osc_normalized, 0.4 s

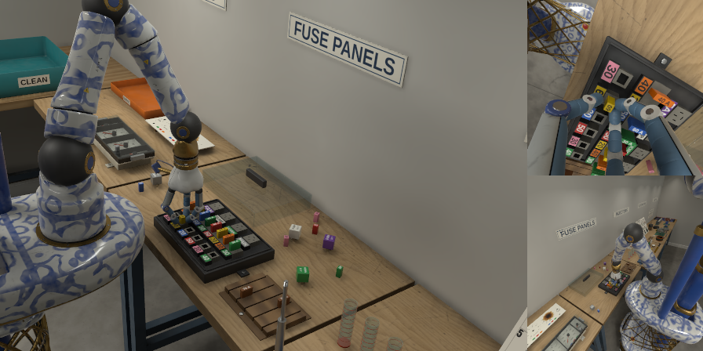R 350 19 60, 0 0 -100, 100 -4 0, 14, tips 0 -28 146, 7 4 147, -7 4 147. Base. Camera -242 -1103 874, 52 71 -48, 82 -56 7

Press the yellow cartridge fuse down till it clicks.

[-0.040, 0.005, 0.118, 0.004, 0.005, 0.023, 0.81, 0.000, 0.000, 0.000, 0.000, 0.000, 0.000, 0.000, 0.000, 0.000, 0.000, 0.000, 0.000]
